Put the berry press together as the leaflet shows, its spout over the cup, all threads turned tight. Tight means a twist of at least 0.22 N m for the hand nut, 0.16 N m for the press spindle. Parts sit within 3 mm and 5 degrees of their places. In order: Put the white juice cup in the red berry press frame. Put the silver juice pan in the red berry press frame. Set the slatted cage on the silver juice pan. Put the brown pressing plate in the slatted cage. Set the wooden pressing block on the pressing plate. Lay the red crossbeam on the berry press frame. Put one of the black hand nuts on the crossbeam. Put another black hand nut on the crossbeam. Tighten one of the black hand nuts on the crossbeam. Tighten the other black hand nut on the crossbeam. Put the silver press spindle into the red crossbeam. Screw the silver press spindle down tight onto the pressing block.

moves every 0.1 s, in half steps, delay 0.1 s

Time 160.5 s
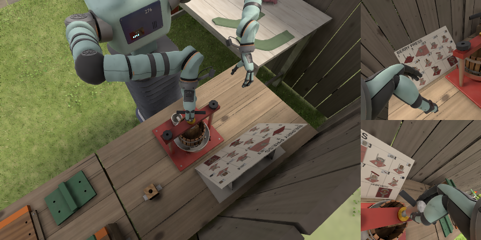C564 R499669336500600500488500401021t513520604i518554605m504553604e430608342 L553684386467592480448500585070t513502605i518420606m503419606e567622485

R496498500t500505499i499497499m500499500
Rt499500500i500501500m500501500
R496496500t499499500i500501500m500502500
Rt500499500i500502500m500502500
R496492500t500498500i500502500m500503500
R498478500500498500500t500495500i500507500m500506500
R502462500500494500500t500501500i499497500m500498501
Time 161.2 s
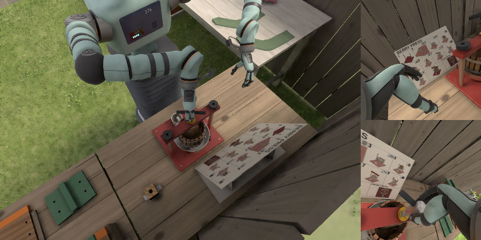C564 R498668335500600501488501401027t513517605i518557605m504557605e429607343 L553684386467592480448500585070t513502605i518420606m503419606e567622485

R508460499500486500500i499494500e494500497
R512470499500478500500t500502500i500494500
R517480494498472498500i500494500m500494500
R519490490498468498500i500494500m500494500
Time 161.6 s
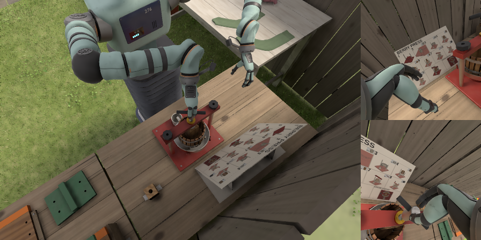C564 R501661335499600501498501400024t513518605i518554606m504555606e428607342 L553684386467592480448500585070t513502605i518420606m503419606e567622485

R516494480500472500500i500494500m500494500
R510496469500478500500t500506499i500496499m500499499
R506496463500486498500t501514497i500493497m500497498
R498498464500492498500t500505500i500499500m500499500
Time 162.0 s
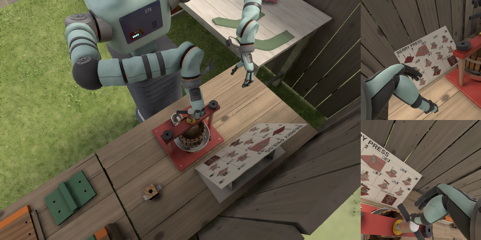C564 R505660331499600500519500402017t513519604i518548606m504549605e426612340 L553684386467592480448500585070t513502605i518420606m503419606e567622485

R481508472t500503501
R464514484t499501501
R455520495t500504500i500501500
R454522503t500505500
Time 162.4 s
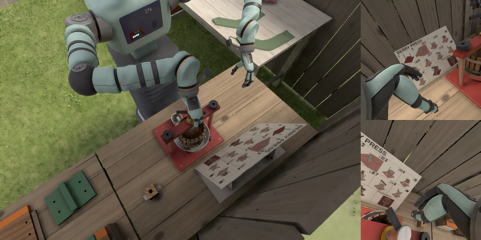C564 R501662324500600500523500403008t513526604i518547606m504548605e419615336 L553684386467592480448500585070t513502605i518420606m503419606e567622485

R459522509t500503499i500498499m500499499
R467518514t500508498i499494498m500496499
R483508512t500501500i499500500m500499500
R495500505t500506498i500497499m500498499
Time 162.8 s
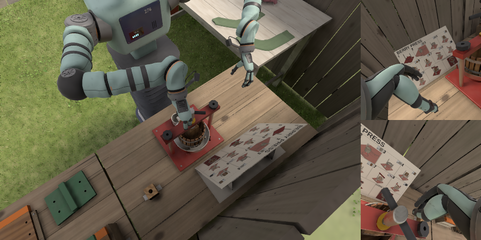C564 R493667326500600500523500403000t513532603i517544604m504546605e414616335 L553684386467592480448500585070t513502605i518420606m503419606e567622485

Rt501511496i500494497m500497498
Rt500498500i501501500m500501500
R493496505t500498501i500501501m500501501
R477498527
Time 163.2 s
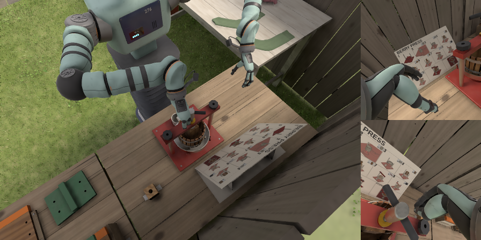C564 R493667326500600500523500403000t513535602i518544604m504544604e414616335 L553684386467592480448500585070t513502605i518420606m503419606e567622485

R464498553t501506498i499496498m500499499
R473496566t500498501i500502500m500502500
R496498573m500502501
R526500565t500496502
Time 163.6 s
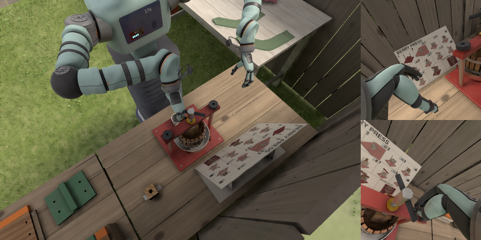C564 R488667336500600500523500403000t513535603i517545604m504545604e412613335 L553684386467592480448500585070t513502605i518420606m503419606e567622485

R548500551
R564500527t500498501e565512521
R569500502
R563500474
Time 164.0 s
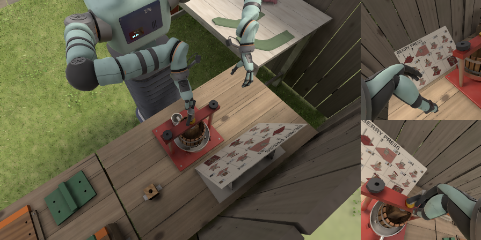C564 R498668346500600500522500403002t513531605i518547605m504545605e425611339 L553684386467592480448500585070t513502605i518420606m503419606e567622485

R550502448t500501500
R524502433
R497500426m500503501
R468498433
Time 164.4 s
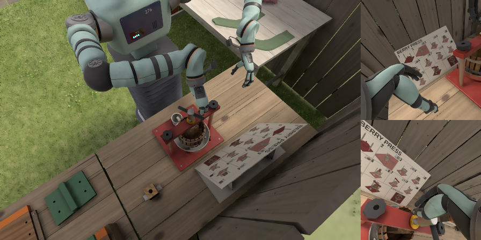C564 R509669337499600500522501403002t513531605i518547605m504545605e431617341 L553684386467592480448500585070t513502605i518420606m503419606e567622485

R446498448m499503501
R432498472
R427498496
R432500524m500500499
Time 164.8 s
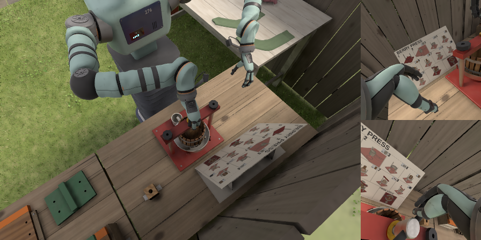C564 R500669326500600500523500403003t513532605i518547605m503548606e420618336 L553684386467592480448500585070t513502605i518420606m503419606e567622485

R443500547t499499500m500499500
R467500564m501499500
R492500571t499498500
R520500568
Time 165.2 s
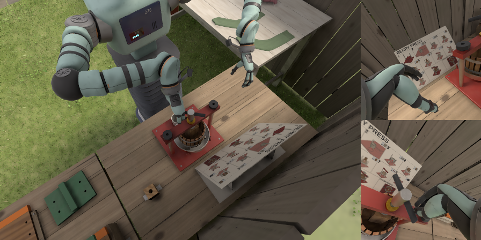C564 R488669335501600500523500403002t513533604i518547605m503548606e412615334 L553684386467592480448500585070t513502605i518420606m503419606e567622485

R545498557t499498500e563498519
R562498533t500498500
R568500510
R564500480t501500500
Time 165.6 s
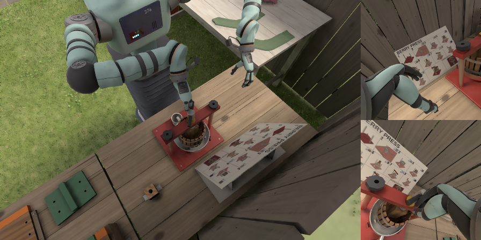C564 R497670346500600500522500403003t512531604i518547605m504546605e424613339 L553684386467592480448500585070t513502605i518420606m503419606e567622485

R555502453
R531502436
R506502427t500501500m499503501
R476500430
